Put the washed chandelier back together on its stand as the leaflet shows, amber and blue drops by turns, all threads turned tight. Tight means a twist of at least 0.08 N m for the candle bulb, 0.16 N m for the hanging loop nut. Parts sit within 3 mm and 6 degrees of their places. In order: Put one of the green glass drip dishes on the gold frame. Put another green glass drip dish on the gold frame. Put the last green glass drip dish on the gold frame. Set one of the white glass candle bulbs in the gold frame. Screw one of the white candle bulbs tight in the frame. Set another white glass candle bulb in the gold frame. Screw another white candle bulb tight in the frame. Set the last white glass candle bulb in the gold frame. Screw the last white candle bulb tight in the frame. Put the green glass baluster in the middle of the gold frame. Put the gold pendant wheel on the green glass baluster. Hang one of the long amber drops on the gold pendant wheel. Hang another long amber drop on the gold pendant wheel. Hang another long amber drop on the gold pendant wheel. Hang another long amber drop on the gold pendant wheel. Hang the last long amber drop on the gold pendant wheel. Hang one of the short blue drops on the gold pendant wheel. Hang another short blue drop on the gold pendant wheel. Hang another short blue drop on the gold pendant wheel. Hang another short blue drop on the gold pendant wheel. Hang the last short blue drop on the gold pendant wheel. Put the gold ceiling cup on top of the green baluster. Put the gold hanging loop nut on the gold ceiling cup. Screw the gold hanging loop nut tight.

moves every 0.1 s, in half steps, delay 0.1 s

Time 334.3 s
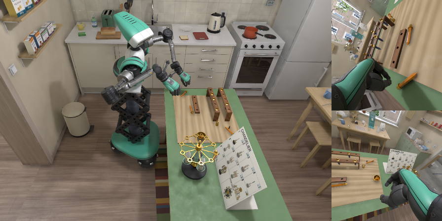C542 R524721540513597523587500451016t515525625i515568625m506544574r490540566l479538559e423711515 L554789655516595525417499556000t515459624i517448625m506457574r490460565l479461559e509709734

Lm500500497r500500497l500500498
L500498500t501497499i501503499m500500497l500500498
L503492494498500501500t500501499i500499500m500500499r500500499l500500499
L507484484495500503500t500510500i499488501m500500503r500500502l500500502
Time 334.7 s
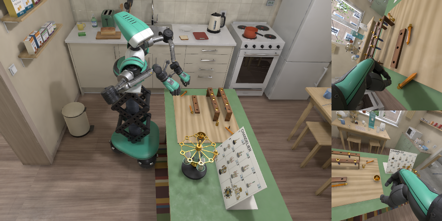C542 R524721540513597523587500451016t515525625i515568625m506544574r490540566l479538559e423711515 L554789655517595526417499556000t515459625i517448626m506457569r490460562l479461556e509709734

L522482478488500507500t500517500i498482500m500500505r500501503l500501503
L540484474482500513500t500516500r500500502l500500502
L557492475475500517500r500500502l500500502
L568498478472500519500i499496500
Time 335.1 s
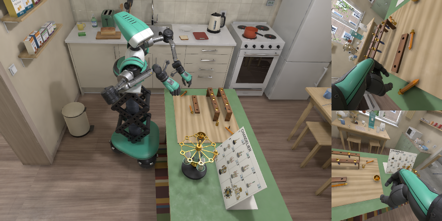C542 R524721540513597523587500451016t515525625i515568625m506544574r490540566l479538559e423711515 L560786650510598517417499556016t515475624i515431626m506457574r490460564l479461558e510709732

L572506492469498518500r500500502e504514495
L571510509467498519500e502516499
L555514535467500519500
L537518555469500518500
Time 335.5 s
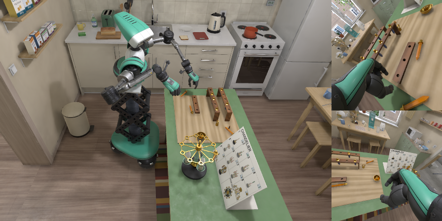C542 R524721540513597523587500451016t515525625i515568625m506544574r490540566l479538559e423711515 L574787648497600496417499555020t515477624i515429626m506457574r490460566l479461559e510713733

L510522573469498518500
L489524581467498519500
L473526583467498519500
L461530576469500518500
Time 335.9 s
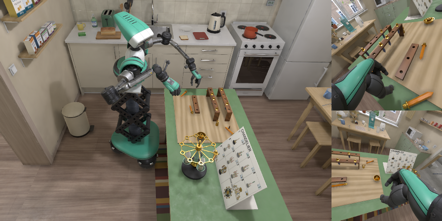C542 R524721540513596523587500451016t515525625i515568625m506544574r490540566l479538559e423711515 L575791662484595475416500554020t515477624i515429626m506457574r490460566l479461559e501721744

L458536562473500518500
L460538542477500516500
L468536521483500510500
L480530505488500507500
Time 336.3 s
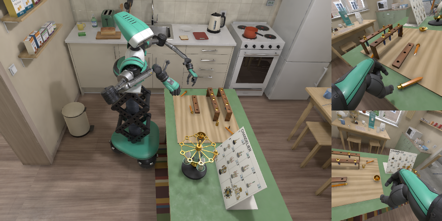C542 R524721540513596523587500451016t515525625i515568625m506544574r490540566l479538559e423711515 L566798673474587458416501554020t515477624i515429626m506457574r490460566l479461559e492729750

L490518499
hold
hold
hold
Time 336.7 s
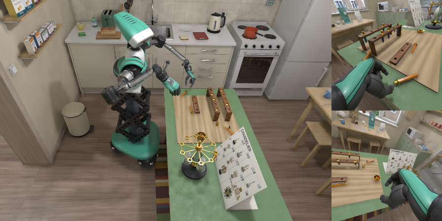C542 R524721540513597523587500451016t515525625i515568625m506544574r490540566l479538559e423711515 L564801673472585455416501554020t515477624i515429626m506457574r490460566l479461559e492731750

hold
L497508495
L491520489498500501500
L487532482
L486538480e507514489
L486538480500502500500e509510488
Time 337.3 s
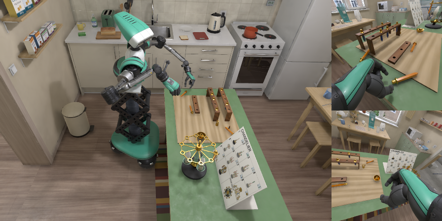C542 R524721540513597523587500451016t515525625i515568625m506544574r490540566l479538559e423711515 L563806670472584454416501554020t515477624i515429626m506457574r490460566l479461559e492734749

L487532482
L490526487
L492518491
L497510495
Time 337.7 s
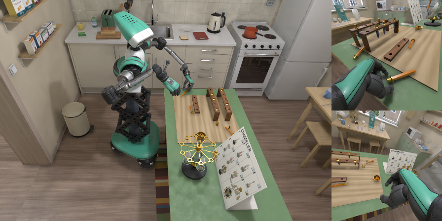C542 R524721540513597523587500451016t515525625i515568625m506544574r490540566l479538559e423711515 L560812667471584455416500554020t515477624i515429626m506457574r490460566l479461559e493736747

hold
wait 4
Lt500498501i500504500
Lt500496501i500506500
Lt500495500i500506500
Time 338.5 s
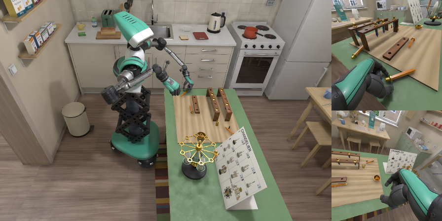C542 R524721540513597523587500451016t515525625i515568625m506544574r490540566l479538559e423711515 L560813666471584455416501554018t515477625i515430626m506457574r490460566l479461559e493736747

Lt500494500i500507500
Lt500494500i501507500
Lt500495500i501507500
Lt500495500i501507500
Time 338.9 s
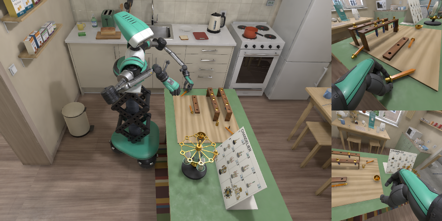C542 R524721540513597523587500451016t515525625i515568625m506544574r490540566l479538559e423711515 L560813666471584455416501554007t515470625i515439626m506457574r490460566l479461559e493736747

Lt500494500i501507500
Lt500499499i501508499
Lt500495498i501508497
Lt501488496i502513495m500500498r500499498l500500498
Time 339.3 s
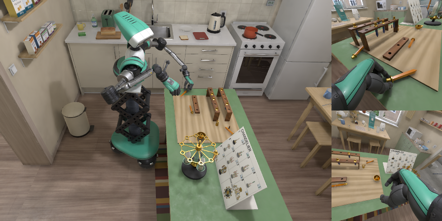C542 R524721540513597523587500451016t515525625i515568625m506544574r490540566l479538559e423711515 L560813666471584455416501554004t515469625i516443627m506457574r490460566l479461559e493736747

Lt502481494i503514494m500500497r500500497l501500497
Lt501487497i501509497m500500497
Lt501490497i501507497m500500497r500500497l501499497
Lm500500497r500500497
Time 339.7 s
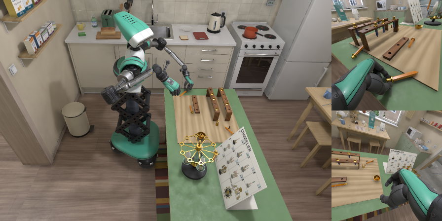C542 R524721540513597523587500451016t515525625i515568625m506544574r490540566l479538559e423711515 L560813666471584455416501554002t515467625i516444626m506457571r490460563l479461556e493736747

L500494500503500498500m500500497l500500498
L499490498509500495500i501509497m500500497r500500497l500500498
L499482498516500491500
L497478495518500487500t502492498m500500497r500499498l500499498
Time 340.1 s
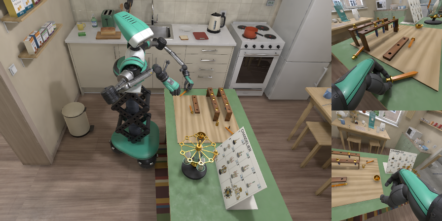C542 R524721540513597523587500451016t515525625i515568625m506544574r490540566l479538559e423711515 L560812666473587458416500554002t515467624i516443626m507456567r491460560l479460554e494732748

L497474495521500485500
L496476493522500487500m500499498r499499499l500499499
L495474491522500487500t502490497i502511497m500499498r499499498l500499499e519442493
L495474491522500487500t502488496i502512496
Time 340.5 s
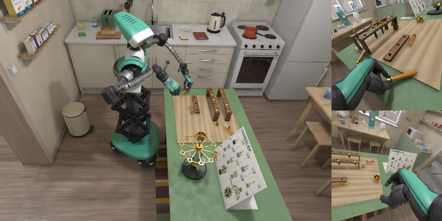C542 R524721540513597523587500451016t515525625i515568625m506544574r490540566l479538559e423711515 L560808666482594471416501554003t515467624i516444626m507456565r490459558l479459552e497722747

L495474491524500486500t502486496i502514495r500499499l500499499
L494476490524500486500t502484495i502515494m500500499r500499499
L494476490523500484500t502486496i502513495
L493478488523500484500t503484495i503515494r500499499
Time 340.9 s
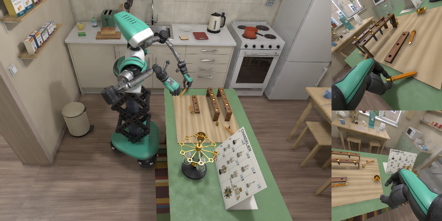C542 R524721540513597523587500451016t515525625i515568625m506544574r490540566l479538559e423711515 L559803664491599487416500555002t515467624i516444626m507455563r490458556l478458551e499717747

L493478488524500486500t503482494i503516493
L492478486522500487500t503484495i503515494
L492478486521500485500t502486496i502513496
L489480486523500484500t502491498i501507498
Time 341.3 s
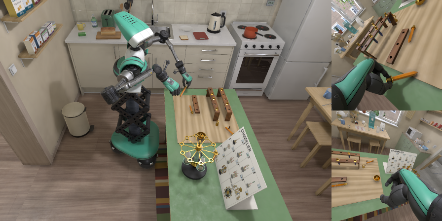C542 R524721540513597523587500451016t515525625i515568625m506544574r490540566l479538559e423711515 L557799663501600503416500555002t515467624i517444626m507455563r490457556l478458551e501717745

L489480486524500486500i500508497
L491480484524500486500t502490497i501511496e527484470
L490482483522500487500t502488496i502512495
L489484481522500487500t502489497i502510497
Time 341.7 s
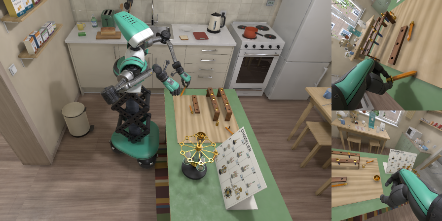C542 R524721540513597523587500451016t515525625i515568625m506544574r490540566l479538559e423711515 L556795660512597519416500555003t516467625i516444626m507455563r490457556l478458551e505714739

L487484482524500486500t501491497i501508497
L487484482523500484500i501509497
L486486480523502484500t501492498i501509497
L486486480524500486500
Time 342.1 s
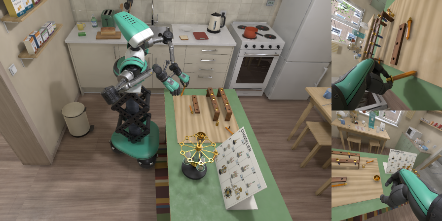C542 R524721540513597523587500451016t515525625i515568625m506544574r490540566l479538559e423711515 L554791657522592534416500555003t516467624i516444626m507455563r490457556l478458551e511713732

L487484478526500485500t501491498
L487484478526500485500t501490497
L489482481522500487500t502488496i502511496
L496478486517500490500t501491497i501508497
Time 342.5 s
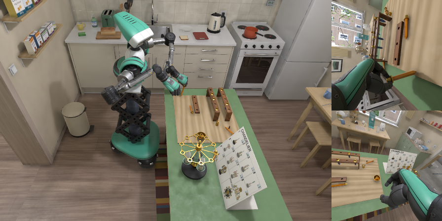C542 R524721540513597523587500451016t515525625i515568625m506544574r490540566l479538559e423711515 L551788653531581549416499555003t516467624i516444626m507455563r490457556l478458551e516712721

L510468494e506478483
L523458500m500500501
L526460505500502500500
L519470505502502499500
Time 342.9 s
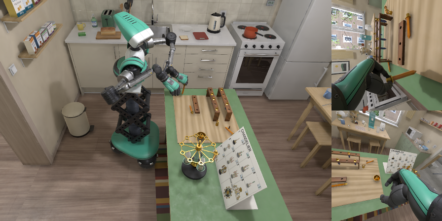C542 R524721540513597523587500451016t515525625i515568625m506544574r490540566l479538559e423711515 L554781652534577553416499555003t516467624i516443626m507455563r490457556l478458551e516708720

L511484503
hold
hold
hold
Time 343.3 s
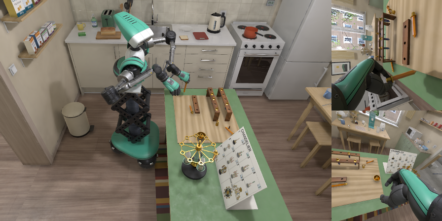C542 R524721540513597523587500451016t515525625i515568625m506544574r490540566l479538559e423711515 L556778653535577554417499556003t516467624i516443626m507455564r490457556l478458551e516707720

B500500499
B499496491
B498489476
B496481458
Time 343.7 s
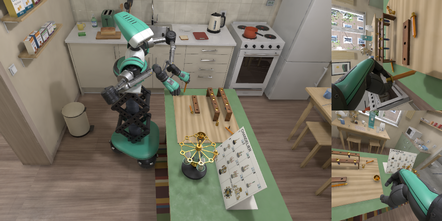C542 R523721539513597522587500450016t515525625i515568625m506544574r490540566l479538559e420711513 L556779651536577553418499557003t516467624i516443626m507455564r490457556l478458551e518707716

B495475444
B494470434
B493468429
B493468428
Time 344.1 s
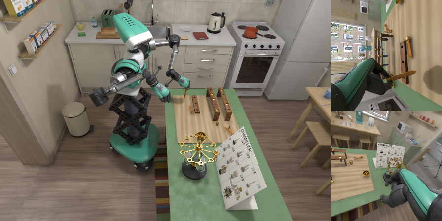C542 R503721515516597520577500437016t515525625i515568625m506544574r490540566l479538559e395711508 L554778620544577547428499570003t516467624i516443626m507455564r490457556l478458551e528707690

B493471434
B495476445
B496482460
B499490477
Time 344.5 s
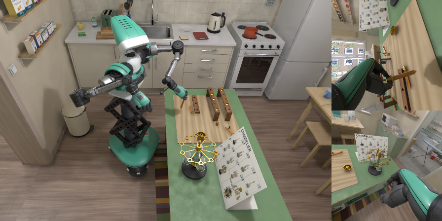C542 R478721495520596518565500424016t515525625i515568625m506544574r490540566l479538559e373711506 L546778590551577539441498581003t516467624i516443626m507455564r490457556l478458551e533707666

B500494487
B502492482
B503484466
B504477450
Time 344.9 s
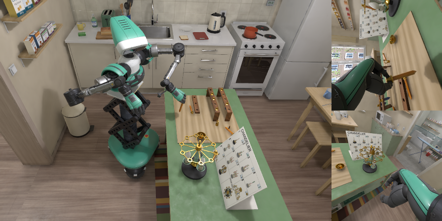C542 R471721491521597516561500421016t515525625i515568625m506544574r490540566l479538559e365711506 L545778582553577535446499584003t516467624i516443626m507455564r490457556l478458551e535707656

B505470438
B506467430
B506467428
B505469432
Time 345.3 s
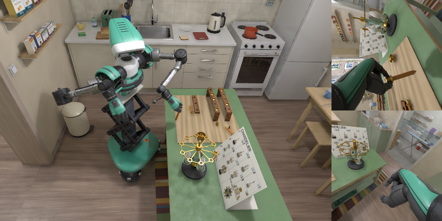C542 R444721472523596512546500411016t515525625i515568625m506544574r490540566l479538559e343711508 L533778549559577526462498592003t516467624i516443626m507455564r490457556l478458551e537707623

B504473442
Lt500492498i502509497r500500501l500500501 B503479455
B502487472
hold
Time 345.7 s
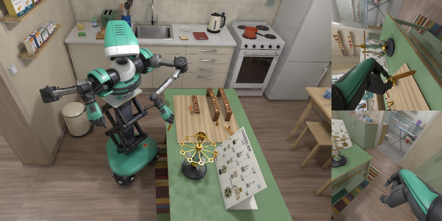C542 R420721463525596509532500405016t515525625i515568625m506544574r490540566l479538559e328711512 L519778525562577517476498597003t516467624i516443626m507455564r490457556l478458551e535707601

L505500506t500491497i501510497
Lt501491498i501509498
hold
Li501509497
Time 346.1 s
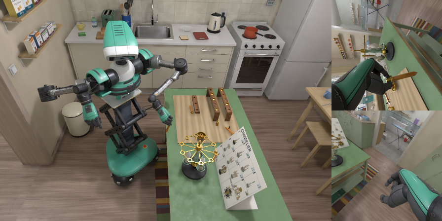C542 R419721463525597508531500405016t515525625i515568625m506544574r490540566l479538559e328711513 L519778524562577516477499597003t515467624i516443626m507455564r490457557l478458552e535707600

hold
hold
hold
L507490498500502500500
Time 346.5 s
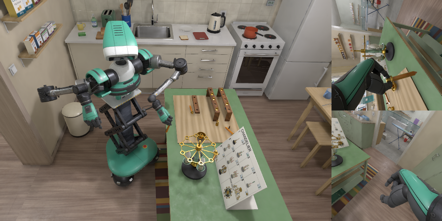C542 R419721462525596508531500405016t515525625i515568625m506544574r490540566l479538559e328711512 L519778524562577516477499597003t515467625i516444626m507455564r490457557l478458552e535707600

L514478489501502498500
L524462482501504496500
L532450478500506494500
L544436471500510494500
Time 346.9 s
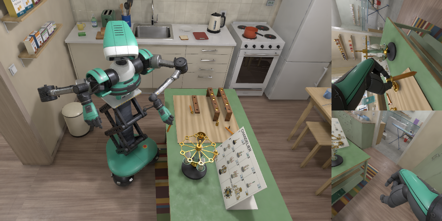C542 R419721463525597508531500405016t515525625i515568625m506544574r490540566l479538559e328711512 L522773521564576515479499598003t515467625i516444626m507455564r490457557l478458552e536704602

L550428465500512494500e500460521
L557424463500512492500
L558422459501512490500t501489497i501510497r500500499
L561426458501514490500t502487496i502512496m500500499l501500499
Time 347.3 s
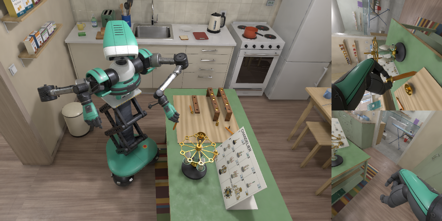C542 R419721463525597508531500405016t515525625i515568625m506544574r490540566l479538559e327711513 L533759514569572510487499599003t515467625i516444626m507455564r490457557l478458552e535697606

L564426454501514490500t502486495i503513495
L566428455499514489500t502484495i503515494
L564430452499514489500t502483494i503517493e494480500
L565434449499514489500t502482494i502518493e492482493
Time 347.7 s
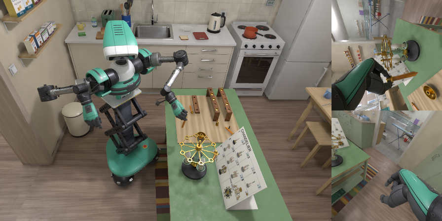C542 R419721463525597508531500405016t515525625i515568625m506544574r490540566l479538559e327711513 L546744504574567503496499600002t515466624i517444626m507455563r490458556l479458551e535693607

L566440447499514489500e490486484
L567442443498514491500e490492478
L570450442498514491500e488498469
L569462437497514491500e487508461
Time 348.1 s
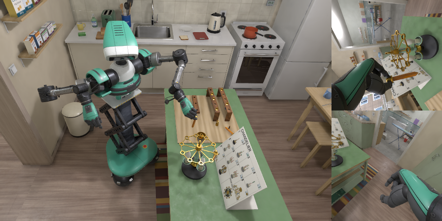C542 R419721463525597508531500405016t515525625i515568625m506544574r490540566l479538559e328711512 L560731493579562496506500600002t515466624i517444626m507455563r490458556l479458551e532691602

L567474437497512491500e484514456
L556494444498510493500e485520454
L545508455498508493500
L526524470497506495500
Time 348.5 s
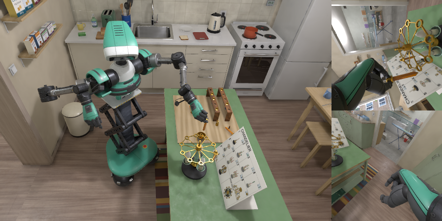C542 R419721463525597508531500405016t515525625i515568625m506544574r490540566l479538559e328712512 L573727481581557489513500599002t515466624i517444626m507455563r490458556l479458551e529694593

L511524484497504495500
L504518495
Lt502487496i501512495r499499499
Lt502492498i500508497
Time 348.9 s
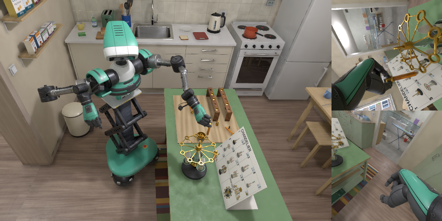C542 R419721463525597508531500405016t515525625i515568625m506544574r490540566l479538559e328712512 L576730477583555487515501599002t515466624i517444626m507455563r490458556l479458551e529697591

hold
Lr500500501
Ll500500501
hold
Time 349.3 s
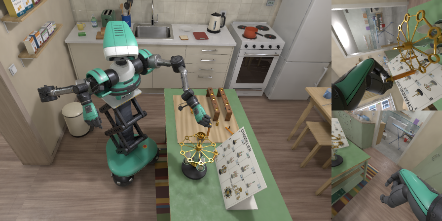C542 R419721463525597508531500405016t515525625i515568625m506544574r490540566l479538559e328712512 L576730477583555487515501599003t516467624i516444626m507455563r490457556l478458551e529697591

hold
L494506505
L492510506
L494510507501500498500
hold
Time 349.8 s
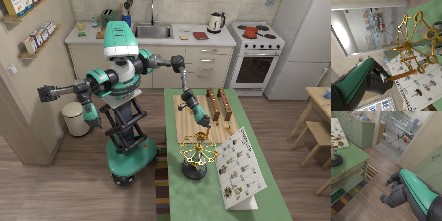C542 R419721463525597508531500405016t515525625i515568625m506544574r490540566l479538559e328712512 L575732478583555487515501599003t516467625i516444626m507455563r490457557l478458552e529697592

L499510502
L500518500
L500524500
L500524500
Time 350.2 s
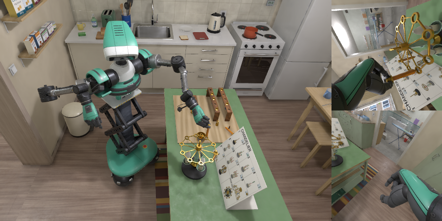C542 R419721463525597508531500405016t515525625i515568625m506544574r490540566l479538559e328712512 L575734478583554487515501599003t516467625i516444626m507455563r490457557l478458552e530698592

L500524500
L500522500
hold
hold
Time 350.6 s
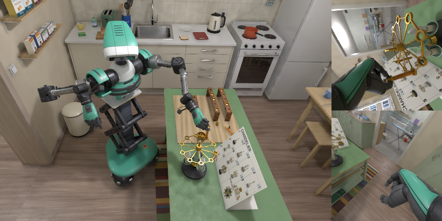C542 R419721463525597508531500405016t515525625i515568625m506544574r490540566l479538559e328712512 L575739478583554487515501599003t516467625i516444626m507455563r490457557l478458552e530701592

L498498499
hold
Lt500491497m500500501
hold
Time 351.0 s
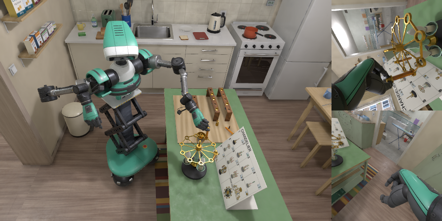C542 R419721463525597508531500405016t515525625i515568625m506544574r490540566l479538559e328712512 L575740478583554487515501599003t516467624i516444626m507455563r490457557l478458552e530701592

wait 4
L500498500
hold
hold
L500508500501500504500
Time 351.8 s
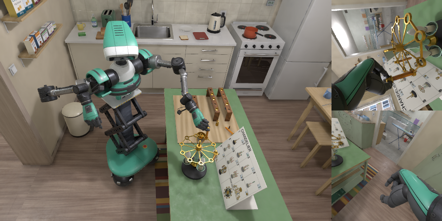C542 R419721463525597508531500405016t515525625i515568625m506544574r490540566l479538559e328712512 L575739478583554487515501599003t516467624i516443626m507455564r490457557l478458552e530701592

L500520500502500507500
L499536502503500509500e498508491
L499546502503500509500
L501552502503500509500
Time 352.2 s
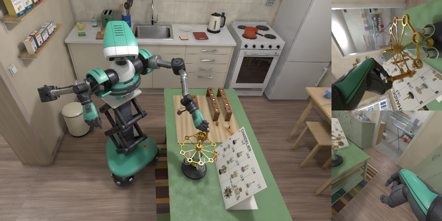C542 R419721463525597508531500405016t515525625i515568625m506544574r490540566l479538559e328711512 L574745478580558488515500599003t516467624i516443626m507455564r490457557l478458552e530703591

L502552501
L500544500
L498536499
L498528501
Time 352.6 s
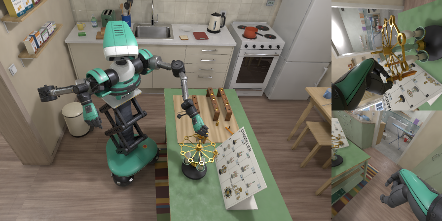C542 R419721463525597508531500405016t515525625i515568625m506544574r490540566l479538559e328711512 L575755478578561488515499599003t516467624i516443626m507455564r490457557l478458552e530707590

L499518502
L500510500
hold
hold
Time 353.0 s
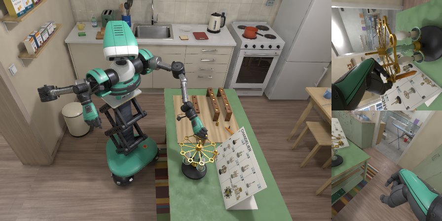C542 R419721463525597508531500405016t515525625i515568625m506544574r490540566l479538559e328711512 L575758478578561488515499599003t516467624i516443626m507455564r490457557l478458552e530709589

hold
Lt500496499i501504499
Lt499500500i500501500
Lt500501500i500499500
Lt500502500i500499500
